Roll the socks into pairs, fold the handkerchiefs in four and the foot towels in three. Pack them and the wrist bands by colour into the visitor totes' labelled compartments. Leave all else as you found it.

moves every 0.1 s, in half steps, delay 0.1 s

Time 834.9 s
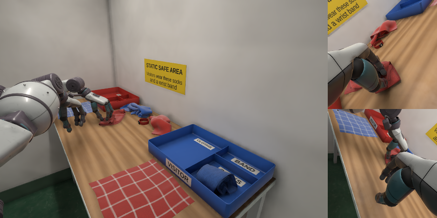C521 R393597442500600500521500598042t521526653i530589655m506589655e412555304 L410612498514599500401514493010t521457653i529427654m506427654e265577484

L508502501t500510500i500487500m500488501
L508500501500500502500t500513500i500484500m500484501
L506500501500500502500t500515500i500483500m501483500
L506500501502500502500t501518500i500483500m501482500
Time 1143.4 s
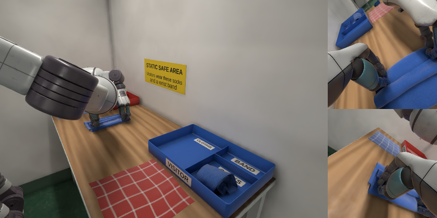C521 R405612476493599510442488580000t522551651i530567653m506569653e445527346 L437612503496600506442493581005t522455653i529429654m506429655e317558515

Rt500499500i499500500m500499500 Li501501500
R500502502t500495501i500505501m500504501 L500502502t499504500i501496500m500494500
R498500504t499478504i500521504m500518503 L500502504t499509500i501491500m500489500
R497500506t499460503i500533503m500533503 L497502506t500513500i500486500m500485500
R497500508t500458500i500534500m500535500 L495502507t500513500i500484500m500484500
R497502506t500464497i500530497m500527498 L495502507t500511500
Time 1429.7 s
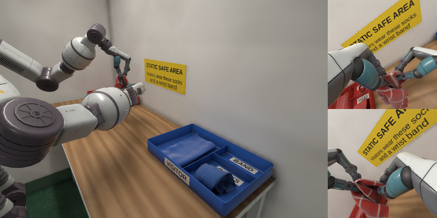C521 R451564500442518579581501559000t521546654i529563655m504558653e428546333 L441549508501600500419500441000t520454654i529438655m505441653e326558516

R520486484493500495500e528452485
R518486484495498495500e524458487
R514488486495498495500e520464488
R509496489494500497500
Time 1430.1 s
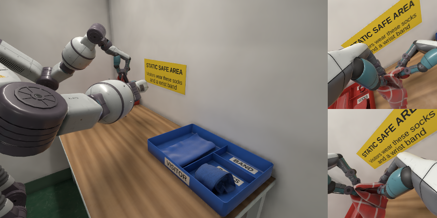C521 R455562497442524578581500559000t521546654i529563655m504558653e433538330 L441550508501600500419500441000t520454654i529438655m505441653e326558515

R511490491496500498500
hold
hold
hold
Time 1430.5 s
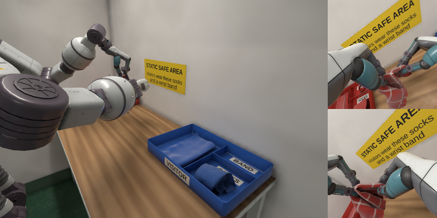C521 R456561496443526578581501559000t521546654i529563655m504558653e435535329 L441549508501600500419500441000t520454654i529438655m505441653e326558515

hold
hold
hold
hold
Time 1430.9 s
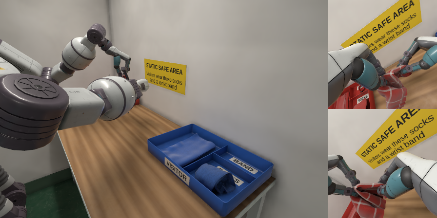C521 R456561496443526578580500559000t521546654i529563655m504558653e435535329 L441549508501600500419500441000t520454654i529438655m505441653e326558515

hold
hold
hold
hold
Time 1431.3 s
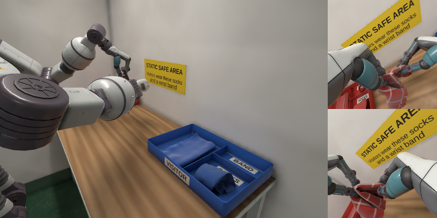C521 R456561496443526578580500559000t521546654i529563655m504558653e435535329 L441549508501600500419500441000t520454654i529438655m505441653e326558515

hold
hold
hold
Lt504474489i500515493m501502497
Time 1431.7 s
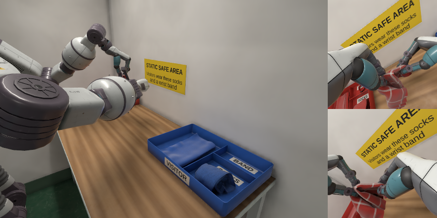C521 R456561496443526578580500559000t521546654i529563655m504558653e435535329 L441549508501600500419500441000t520454654i529438655m505441653e326558515

Lt502496497i501494500m500487501
Lt501517500i501477501m500473502
Lt501525501i500473500m500469502
Li500478499m500480500
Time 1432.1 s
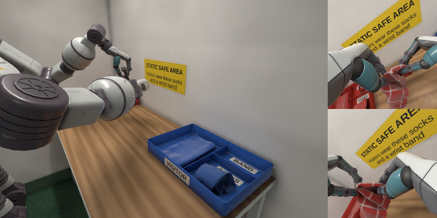C521 R456561496443526578581500559000t521546654i529563655m504558653e435535329 L441549508501600500419500441029t521466653i530418655m505416655e326558516

Lt500510500
Li500497500
hold
hold
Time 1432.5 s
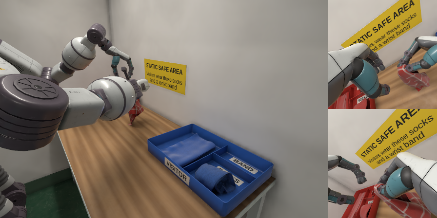C521 R456561496443526578581500559000t521546654i529563655m504558653e435535329 L441549508501600500419500441048t522476653i530408655m505408654e326558516

hold
hold
hold
hold
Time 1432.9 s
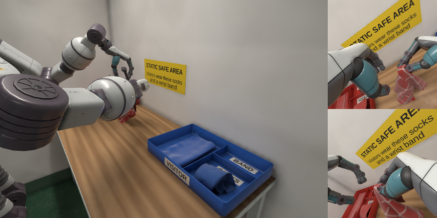C521 R456561496443526578581500559000t521546654i529563655m504558653e435535329 L441549508501600500419500441048t521476653i530408655m505408654e326558516

hold
Re494508499
Re486522500
Re480534502
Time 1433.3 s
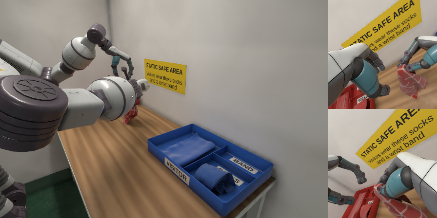C521 R456561496443526578581500559000t521546654i529563655m504558653e434537329 L441549508501600500419500441048t521476653i530408655m505408654e326558515

R498500502e475540503
Re473542505
Re469546506
Re465550508
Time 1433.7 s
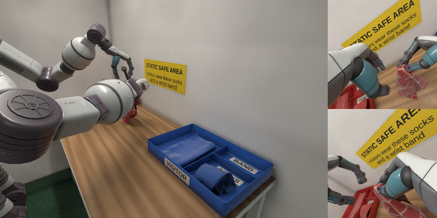C521 R456560496443526578581501559000t521546654i529563655m504558653e428545330 L441549508501600500419501441048t521476653i530408655m505408654e326558516

Re460554511
R500496500500500498500e471538511 L497500506498500498500
R500494500495500495500e490512503 L490500513495500495500
R500486500491500493500e512486497 L481500522491500493500
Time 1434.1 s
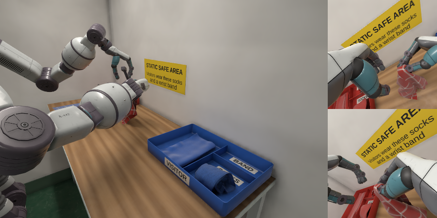C521 R456560496443528577581500559000t521546654i529563655m504558653e423552332 L440549509502600498419501441048t521476653i530408655m505408654e324559516

R500482498487500490500e525468493 L476498529487500490500
R498480498485500488500 L472500533483500490500
R498476500483500488500 L472498535483500488500
R498478500481500488500 L472504533481500488500
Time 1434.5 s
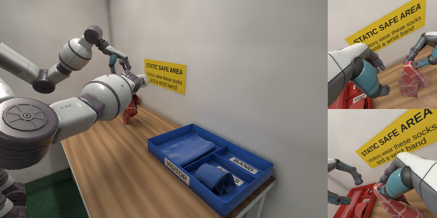C521 R456557495446540574581500559000t521547654i529563655m504558653e428546331 L435549515509599488419500441048t521476653i530408655m505408654e316563517

R500478500481500488500 L474506531481500488500
R500476500483498488500 L478508530483500488500
R500476498484498486500 L483514524483500488500
R500480498482500486500 L486518518481500488500
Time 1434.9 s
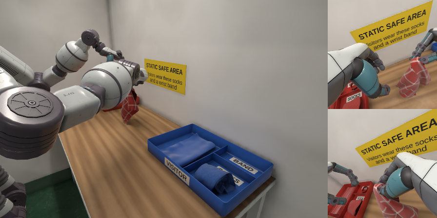C521 R456553495450554568581500559000t521547654i529564655m504558653e432541332 L431550520518595475419500441048t521476653i530408655m505408654e307567516

R498480498482500486500 L486520516482498486500
R498482500481500488500 L488520515484498486500
R496482500481500488500 L488522515483500488500
R496484500481498488500 L490522515483500488500
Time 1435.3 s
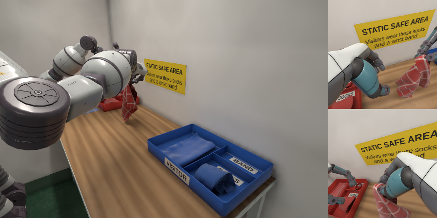C521 R456550494456566560581501558000t521547654i529564655m504558653e435536334 L429554523527589463419500441048t521476653i530408655m505408654e300572513

R498484500484498486500 L490524515481500488500
R498484500484500486500 L490522513482500486500
R496484500481500488500 L488522515484500486500
R496484500481500488500 L488522515484498486500
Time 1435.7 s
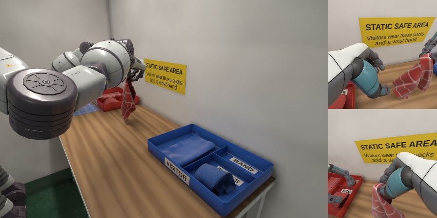C521 R456547494463577551581500559000t521547654i529564655m504558653e439532338 L427558526534581452419500442048t521476653i530408655m505408654e293577508

R496484502482498486500 L490522513481498488500
R498486502482498486500e519470524 L493526511481500488500
R498484502481500488500 L495524509483500488500
R498484500481500488500 L495526507483500488500
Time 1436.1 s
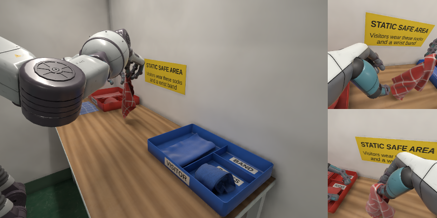C521 R456544493470586541581500559000t521547654i529564655m504558653e442527343 L426563528541571443419500441048t521476653i530408655m505408654e289580503

R494486499481500488500 L495526505482500486500
R496484500482500486500 L495528505482498486500
R496484500482500486500 L498526502484498486500
R498484502481498488500 L500528502483500488500
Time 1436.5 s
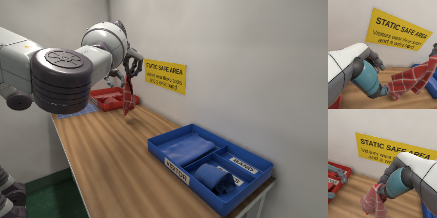C521 R455541492479593529581500559000t521547654i529564655m504558653e445522349 L425568528548559435419500441048t521476653i530408655m505408654e286584497

R498486502481498488500 L500526502481500488500
R498488502481500488500 L500528504481500488500
R496486500481500488500 L500528500483500488500
R494484501484500486500 L500526500484500486500
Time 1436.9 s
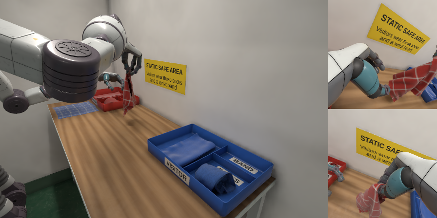C521 R455539492487598517581501559000t521547654i529564655m504558653e448518355 L425573528552546428419500441048t521476653i530408655m505408654e285586492

R496486500484500486500 L500526502482500486500
R498488500483500488500 L500528502483498488500e489506489
R498488502483500490500 L500524500485498490500e484502500
R498490502487500490500 L498520502487500490500e488502501
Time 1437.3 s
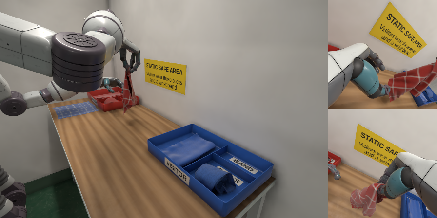C521 R455536491496600505581500559000t521547654i529564655m504558653e449513362 L426577529556532424419500441048t521476653i530408655m505408654e284587489

R498494502489500493500 L500514502491500493500
R498496500493500495500 L500510500495500495500
hold
hold
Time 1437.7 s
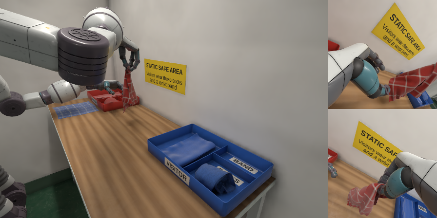C521 R455535491500600500581500559000t521547654i529564655m504558653e450512365 L425579529557526422419500441048t521476653i530408655m505408654e284588488

hold
hold
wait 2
R502500500
L498500498
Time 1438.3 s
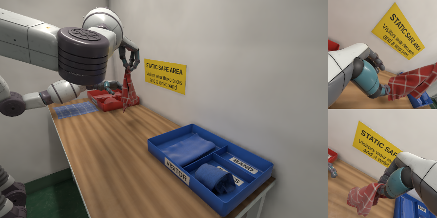C521 R455535491500600500581500559000t521547654i529564655m504558653e450512365 L425579529557526422419500441048t521476653i530408655m505408654e284588488

hold
hold
hold
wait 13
R502500500500504500500 L500500498500498500500t500501500i500499500m500499500
